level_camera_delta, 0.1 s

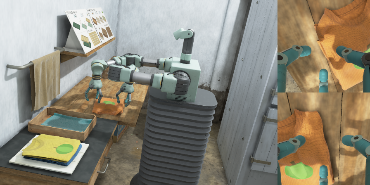R -231 715 1691, -2 100 -3, -75 1 66, 76, tips 0 -46 147, 40 23 147, -40 23 147. L -25 717 1691, -14 99 -1, -99 -14 -9, 53, tips 0 34 147, 30 -17 147, -30 -18 147. Base. Camera 1593, 4 35 94, 99 -11 0

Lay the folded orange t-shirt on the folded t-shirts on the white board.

R500508503500479498501t500500500i501500500m500500500 L498508501500503501499t500499500i500500500m501501500 B500500500
